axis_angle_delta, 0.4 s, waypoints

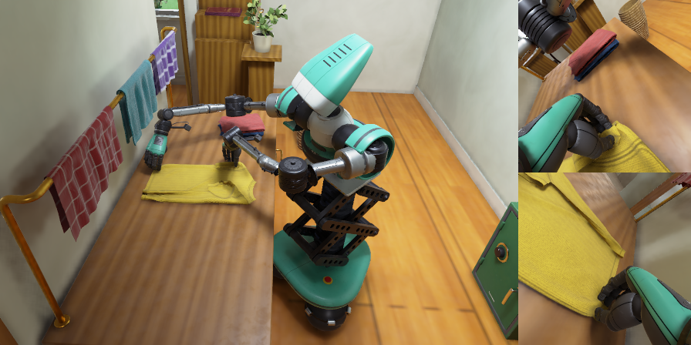R 658 -397 817, 19 -10 -98, 56 83 2, 10, tips 15 33 124, 21 59 126, 4 58 126, -13 57 121, -28 60 110. L 359 -259 817, 0 0 -100, 45 89 0, 8, tips 15 -33 125, 21 -55 126, 4 -58 125, -13 -58 122, -28 -61 109. Base. Camera 995 913 1737, -44 -68 -59, -85 53 2

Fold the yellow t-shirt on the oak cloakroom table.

right position: 0.2 0.3 -0.5; rotation: -0.60 0.80 0.02 0.5; gripper: 0.0; thumb: 0.0 0.8 0.0; index: 0.0 -1.1 -0.1; middle: 0.0 -1.0 0.0; ring: 0.0 -0.8 0.0; little: 0.1 -1.0 0.0
left position: 0.2 0.4 -0.4; rotation: 0.01 0.97 -0.24 0.2; gripper: 0.0; thumb: 0.0 -0.9 0.0; index: 0.0 0.8 -0.1; middle: 0.0 0.8 0.1; ring: 0.0 1.0 0.0; little: 0.0 0.8 0.0
base: 0.0 0.0 0.0
